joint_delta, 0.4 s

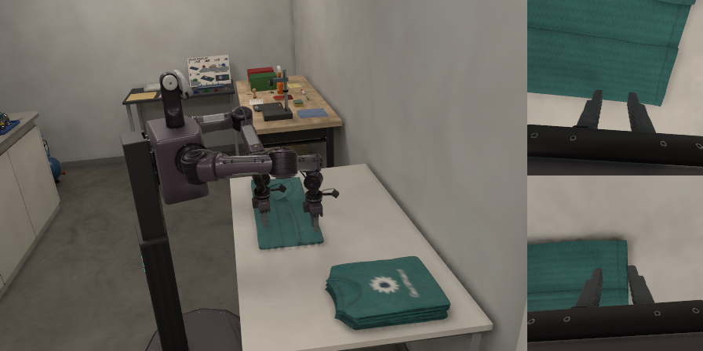R joints 96 36 -117 87 -67 6 -24, 524 -208 75, 0 0 -100, -26 -97 0, 33. L joints 93 -4 -110 96 -70 1 -5, 350 -82 79, 0 1 -100, -25 -97 -1, 33. Torso joints 749. Base. Camera -171 -1655 1048, 29 86 -41, 93 -35 -7

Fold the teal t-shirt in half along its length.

R468487493482526483499500 L452388481384515493498500 T504 B500500500
